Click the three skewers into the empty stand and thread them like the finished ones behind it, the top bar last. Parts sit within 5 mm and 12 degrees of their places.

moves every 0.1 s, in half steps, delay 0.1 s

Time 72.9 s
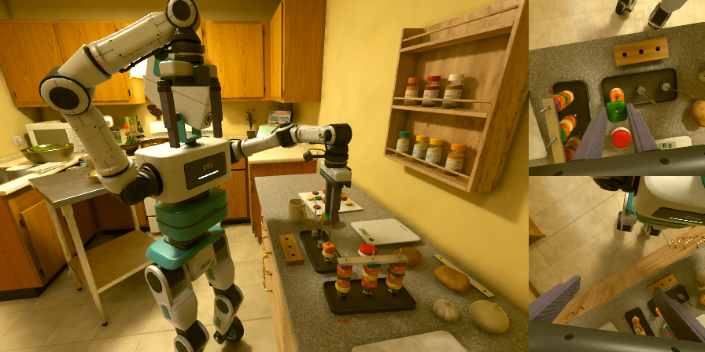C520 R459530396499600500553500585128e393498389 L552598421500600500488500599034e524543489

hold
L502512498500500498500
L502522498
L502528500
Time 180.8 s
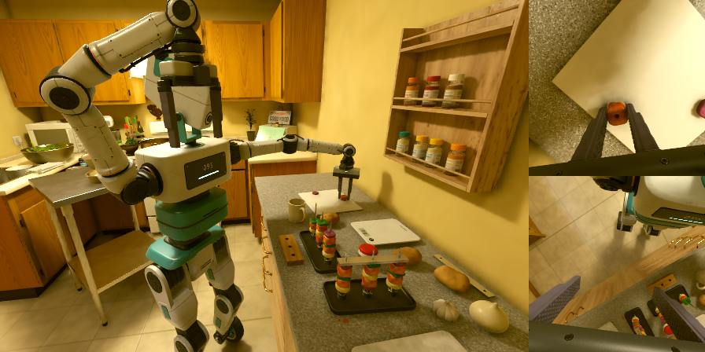C520 R459530396499600500553500585128e393498389 L605640545500600500410500544034e530565552

L498436498
L490414486500504500500
L482404472500510500500
L468412454500516500500
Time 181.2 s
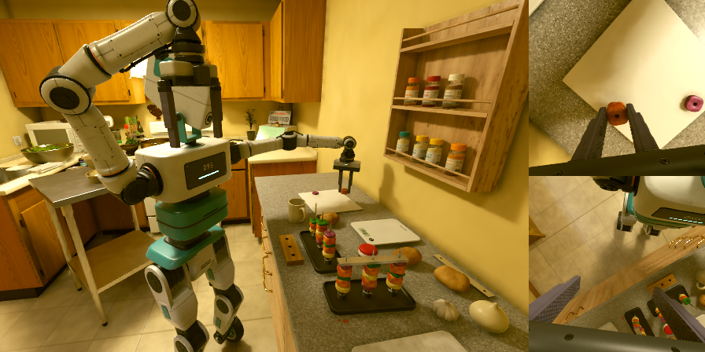C520 R459530396499600500553500585128e393498389 L603625543500600500411500546034e529558555

L456428436500520500500
L449446424500524502500
L445462416500528502500
L443472410500530502500
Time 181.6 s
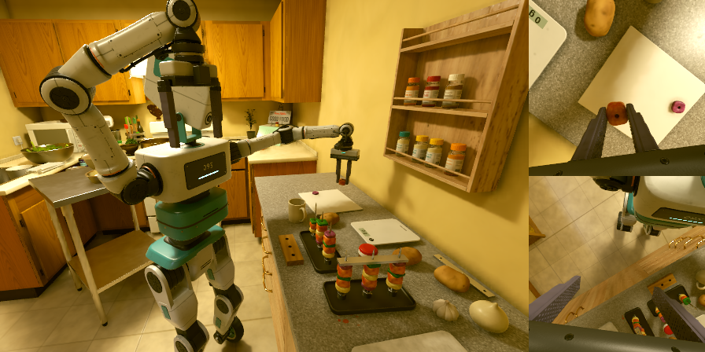C520 R459530396499600500553500585128e393498389 L594611528501600500420500560034e526554559

L441480410500530502500e498486496
L441482408498530502500e502482488
L441484408498530502500
L441484408500530502500
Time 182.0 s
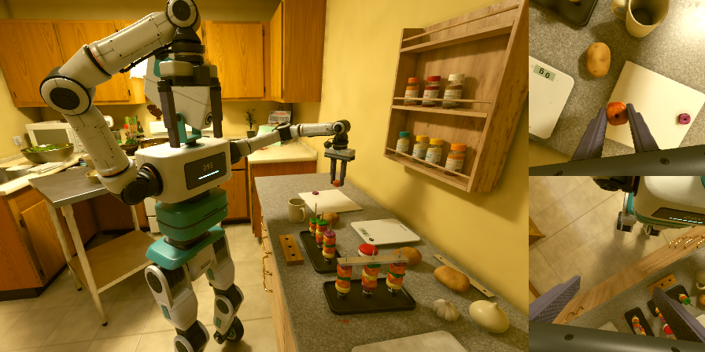C520 R459530396499600500553500585128e393498389 L581606508501600500436500577034e526550557

L441484410500530502500
L441482410498530500500
L441482410498528500500e510478458
L441484410500530502500e510474450
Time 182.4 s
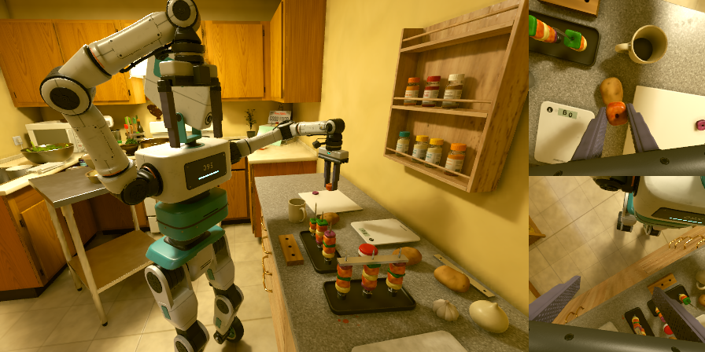C520 R459530396499600500553500585128e393498389 L567602488501600500455500589034e528547549

L441484410500530502500
L441482408498530502500
L445484412498528500500
L453490426498524500500
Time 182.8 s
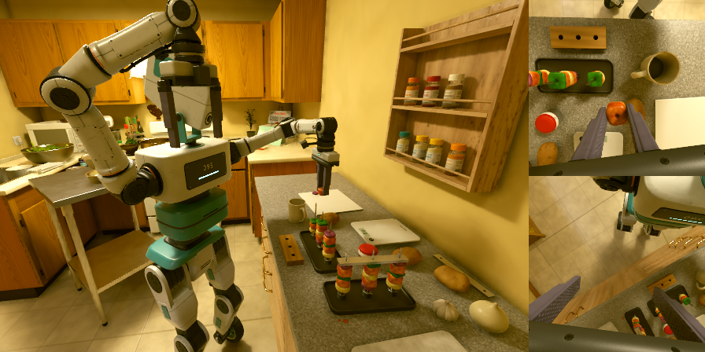C520 R459530396499600500553500585128e393498389 L554598468500600500477500597034e531542536

L462496444500518500500
L480498470500510502500
hold
L500500500498500500500
